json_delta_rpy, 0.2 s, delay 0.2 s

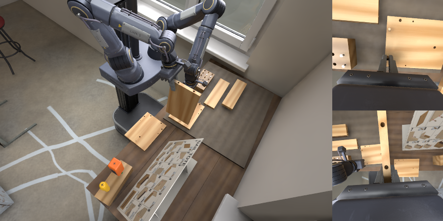R 400 -186 319, 31 2 -95, 7 -100 0, 16. L 417 15 56, 18 1 -98, 5 -100 0, 6. Base. Camera 653 -681 970, -26 47 -84, 79 60 9

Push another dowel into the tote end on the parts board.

{"right": {"grip": 0.00}, "left": {"grip": 0.19}}
